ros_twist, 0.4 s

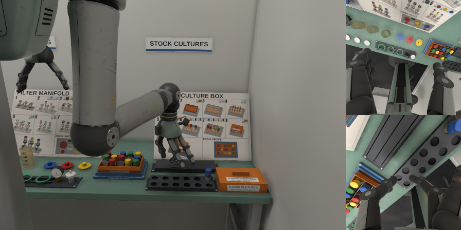R 327 -414 95, 1 1 -100, -83 -55 -1, 25, tips 0 -22 145, 23 102 129, 0 20 147, -23 100 132. L 485 13 334, 0 0 -100, 0 -100 0, 126, tips 0 76 145, 23 -74 147, 0 -74 147, -23 -74 147. Base. Camera -487 -269 529, 93 -18 -32, -19 -98 1

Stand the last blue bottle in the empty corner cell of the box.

right_twist: {linear: {x: -0.072, y: -0.222, z: 0.000}, angular: {x: 0.00, y: -0.01, z: -0.02}}
right_gripper: {position: 0.025}
right_thumb: {thumb_x: 0.000, thumb_y: 0.000, thumb_z: 0.000}
right_index: {index_x: 0.000, index_y: 0.000, index_z: 0.000}
right_middle: {middle_x: 0.000, middle_y: 0.000, middle_z: 0.000}
right_ring: {ring_x: 0.000, ring_y: 0.000, ring_z: 0.000}
left_twist: {linear: {x: 0.000, y: -0.001, z: 0.000}, angular: {x: 0.00, y: 0.00, z: 0.00}}
left_gripper: {position: 0.126}
left_thumb: {thumb_x: 0.000, thumb_y: 0.000, thumb_z: 0.000}
left_index: {index_x: 0.000, index_y: 0.000, index_z: 0.000}
left_middle: {middle_x: 0.000, middle_y: 0.000, middle_z: 0.000}
left_ring: {ring_x: 0.000, ring_y: 0.000, ring_z: 0.000}
cmd_vel: {linear: {x: 0.000, y: 0.000}, angular: {z: 0.000}}
